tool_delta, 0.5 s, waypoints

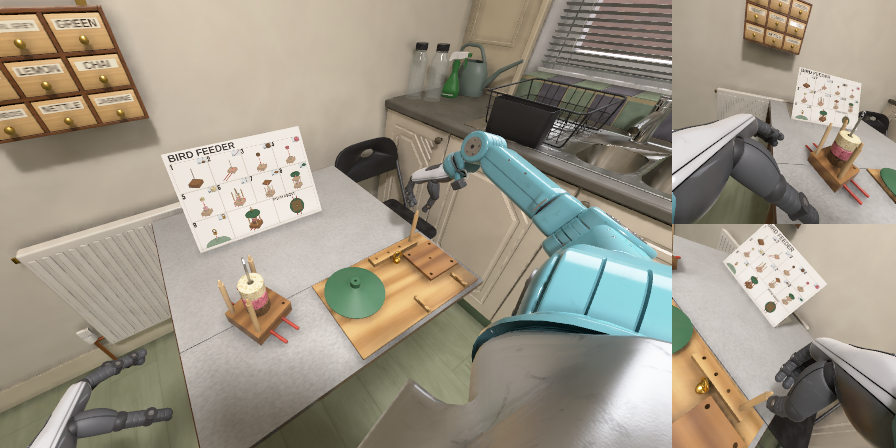R 231 455 614, 0 100 0, -71 0 70, 22, tips 15 28 124, 21 66 126, 4 66 126. L -293 472 165, 58 57 58, 71 0 -71, 96, tips 15 12 123, 21 -106 124, 4 -106 125. Base. Head -45 41. Camera 1367, 0 65 76, 100 0 0

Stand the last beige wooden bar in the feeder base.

R502499529499501501501t500500501i500500500m500500500 L500500500 E500500
